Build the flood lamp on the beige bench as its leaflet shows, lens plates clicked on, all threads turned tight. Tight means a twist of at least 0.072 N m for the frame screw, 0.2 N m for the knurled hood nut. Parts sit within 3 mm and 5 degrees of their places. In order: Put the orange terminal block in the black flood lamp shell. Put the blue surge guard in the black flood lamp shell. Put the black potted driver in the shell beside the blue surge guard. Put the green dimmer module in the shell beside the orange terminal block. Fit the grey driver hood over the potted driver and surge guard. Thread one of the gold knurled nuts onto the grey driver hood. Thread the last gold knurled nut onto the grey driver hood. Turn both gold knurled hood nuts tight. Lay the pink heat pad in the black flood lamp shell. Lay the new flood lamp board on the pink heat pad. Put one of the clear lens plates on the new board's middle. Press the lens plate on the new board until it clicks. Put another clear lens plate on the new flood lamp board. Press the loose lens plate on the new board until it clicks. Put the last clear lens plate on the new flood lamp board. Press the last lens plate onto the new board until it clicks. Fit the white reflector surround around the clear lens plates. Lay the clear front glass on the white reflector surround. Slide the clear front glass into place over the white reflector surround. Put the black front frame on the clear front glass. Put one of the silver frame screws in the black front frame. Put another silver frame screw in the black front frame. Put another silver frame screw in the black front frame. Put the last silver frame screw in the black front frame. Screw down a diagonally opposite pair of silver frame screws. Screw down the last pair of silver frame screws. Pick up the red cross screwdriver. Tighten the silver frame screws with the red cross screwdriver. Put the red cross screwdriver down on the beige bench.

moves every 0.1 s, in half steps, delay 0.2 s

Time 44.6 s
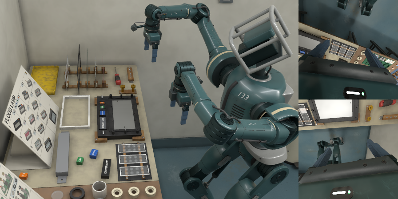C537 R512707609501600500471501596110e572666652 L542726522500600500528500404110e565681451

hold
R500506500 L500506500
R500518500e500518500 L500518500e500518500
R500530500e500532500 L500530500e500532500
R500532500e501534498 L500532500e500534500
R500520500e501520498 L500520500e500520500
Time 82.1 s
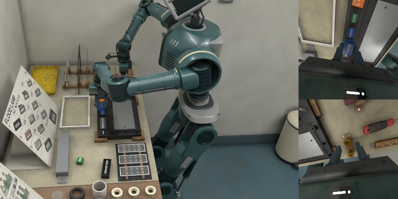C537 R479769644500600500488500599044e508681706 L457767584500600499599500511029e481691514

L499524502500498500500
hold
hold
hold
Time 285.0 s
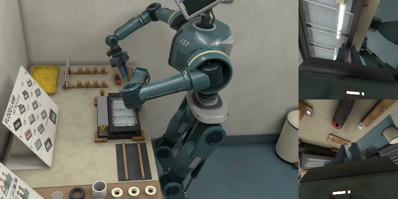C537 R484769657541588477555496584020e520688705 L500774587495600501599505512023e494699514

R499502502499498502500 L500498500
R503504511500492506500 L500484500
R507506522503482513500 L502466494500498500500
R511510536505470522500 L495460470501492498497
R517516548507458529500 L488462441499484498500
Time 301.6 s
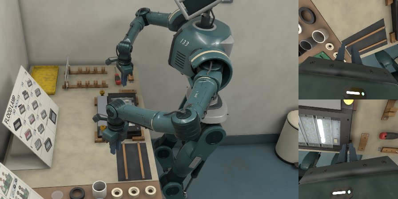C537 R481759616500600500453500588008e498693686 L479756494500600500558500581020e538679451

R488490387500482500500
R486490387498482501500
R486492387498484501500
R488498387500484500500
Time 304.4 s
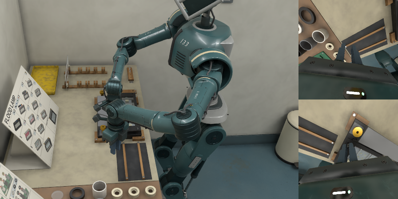C537 R474769546500600499425500566008e483703621 L479756494500600500558500581020e538679451

R500510500500500500500
R500510500
R500510500
R500510500
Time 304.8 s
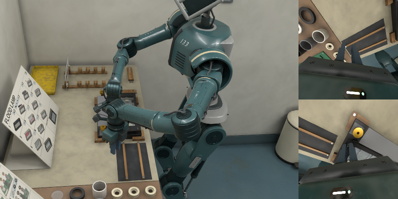C537 R474771546500600500425500566008e484704620 L479756494500600500558500581020e538679451

R500500500
hold
hold
hold
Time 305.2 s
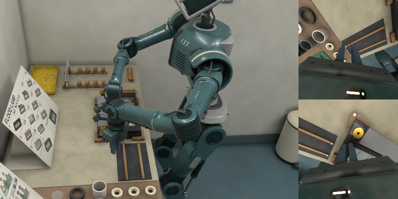C537 R474771546500600500425500566008e484704620 L479756494500600500558500581020e538679451

hold
hold
hold
R500502500
R500504500
R500506500
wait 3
R499504502
R502504501
hold
R501504498
hold
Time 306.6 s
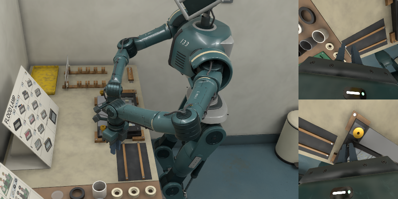C537 R474771546500600500425500566008e484704620 L479756494500600500558500581020e538679451

hold
R498504499
hold
R498504501
R499504504
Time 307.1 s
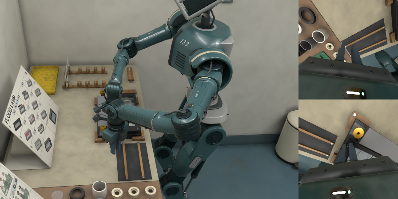C537 R474771546500600500425500566008e484704620 L479756494500600500558500581020e538679451

R498504506
R501504504
R503506505
hold
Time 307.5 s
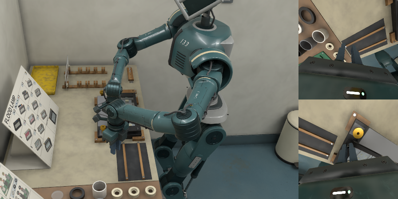C537 R474771547500600500425500566008e484704621 L479756494500600500558500581020e538679451

R505504503
R506504502
R504506499
R505506497
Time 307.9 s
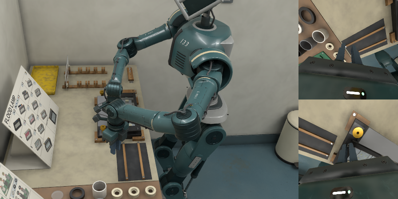C537 R474771547500600499425500566008e484704621 L479756494500600500558500581020e538679451

hold
R505504495
R504504493
R502504492
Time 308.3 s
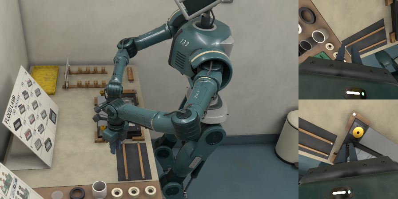C537 R474771547499600500425499566008e484704620 L479756494500600500558500581020e538679451

R502504494
R499504498
R498504499
R496504501
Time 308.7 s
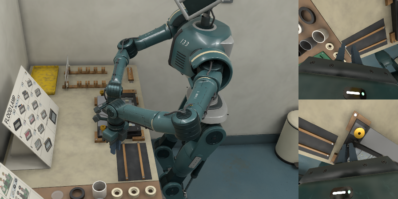C537 R474771546500600500425500566008e484704619 L479756494500600500558500581020e538679451

R493504502
R493504504
R492504506
R494504507
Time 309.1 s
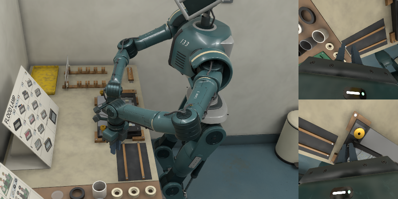C537 R474771546500600500425500566008e484704620 L479756494500600500558500581020e538679451

R497504505
R499502502
R499504502
hold
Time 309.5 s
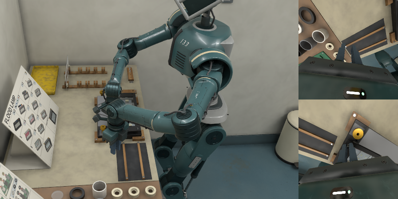C537 R474772546501600499425501566008e484704620 L479756494500600500558500581020e538679451

R499504502
R500504500
R500506500500500500500
hold
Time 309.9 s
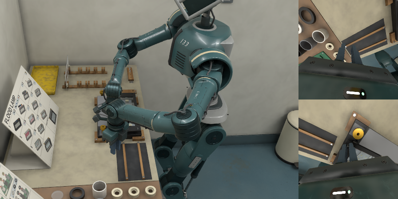C537 R474772546500600500425500566008e484705620 L479756494500600500558500581020e538679451

R500504500
R500504500
R500506500
R500506500
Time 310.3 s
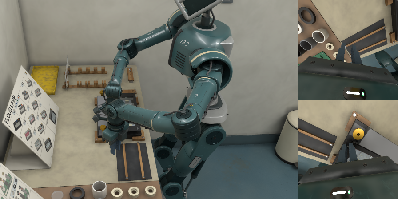C537 R474773546500600500425500566008e485705620 L479756494500600500558500581020e538679451

R500504500
R500506500499500498500
R500508500
hold
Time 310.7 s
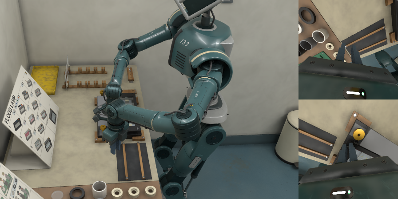C537 R474774546501600499425501566008e485705620 L479756494499600500558500581020e538679451

hold
R499506502
R499504502
hold
R500500500
hold
